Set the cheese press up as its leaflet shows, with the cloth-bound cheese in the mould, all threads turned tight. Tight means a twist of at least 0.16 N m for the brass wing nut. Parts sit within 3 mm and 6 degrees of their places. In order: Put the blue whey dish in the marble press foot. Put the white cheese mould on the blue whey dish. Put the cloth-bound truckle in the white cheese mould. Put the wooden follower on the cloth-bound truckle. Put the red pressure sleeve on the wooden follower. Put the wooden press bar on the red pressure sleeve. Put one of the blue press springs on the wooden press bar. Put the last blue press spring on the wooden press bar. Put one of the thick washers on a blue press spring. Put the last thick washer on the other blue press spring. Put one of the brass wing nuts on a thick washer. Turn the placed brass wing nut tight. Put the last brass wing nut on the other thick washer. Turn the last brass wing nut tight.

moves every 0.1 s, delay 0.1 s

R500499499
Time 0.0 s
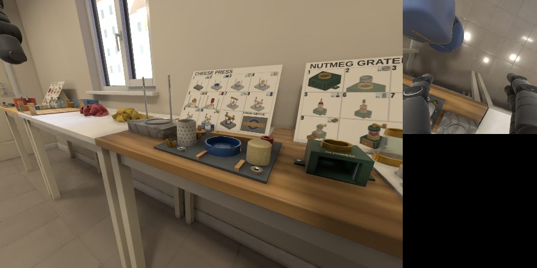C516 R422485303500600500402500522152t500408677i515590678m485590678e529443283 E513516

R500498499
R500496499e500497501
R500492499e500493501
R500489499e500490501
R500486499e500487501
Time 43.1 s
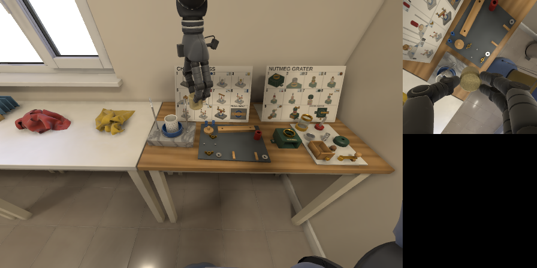C542 R495558372501600499547499412041t500467677i515530678m485532678e595451329 E494542

R453506525
R458517526
R464526525e462516522
R475532519e473519521
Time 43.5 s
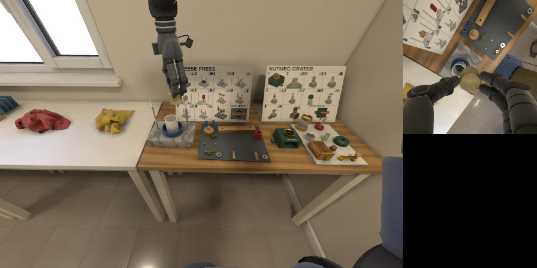C542 R476561382501600499547499412041t500467677i515530678m485532678e574453337 E494542

R484533512e484520519
R493531507
R496525503
R498517500
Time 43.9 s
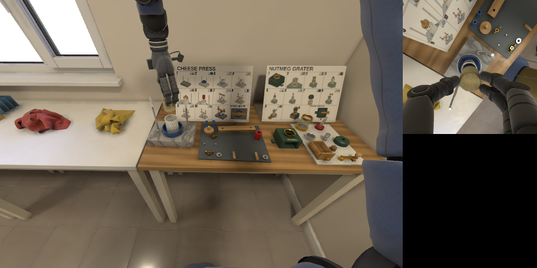C542 R468575389501600499547499412041t500467677i515530678m485532678e566460345 E494542

R499511499
R499504499500500500500
hold
hold
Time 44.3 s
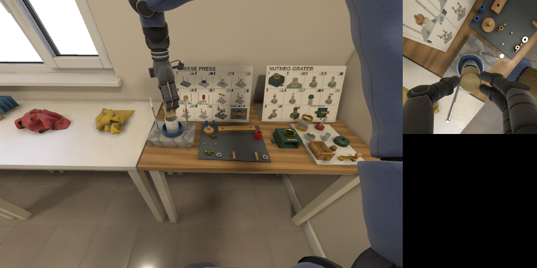C542 R468580389501600500547499412041t500467677i515530678m485532678e565464347 E494542

hold
R500500498500500501500
R500502498500500502500
R500503498500500502500
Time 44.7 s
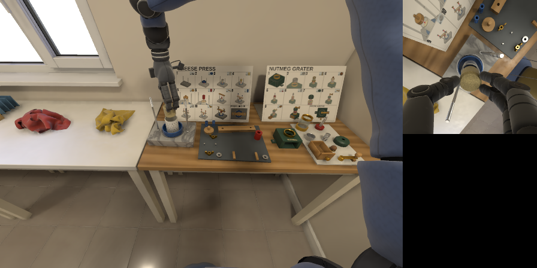C542 R468581389500600499547500412041t500467677i515530678m485532678e566464348 E494542

R499504498499500502500
R499504498
R499505499500500501500
R499504499
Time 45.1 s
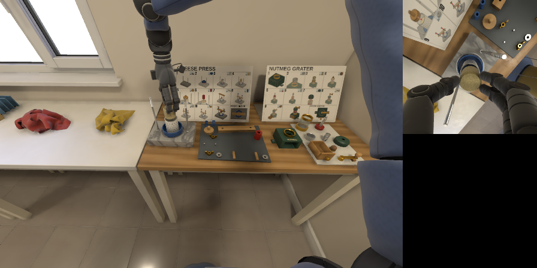C542 R468583389497600498547500412041t500467677i515530678m485532678e569466349 E494542

R500504499
R499504499
R499504499
R499504499
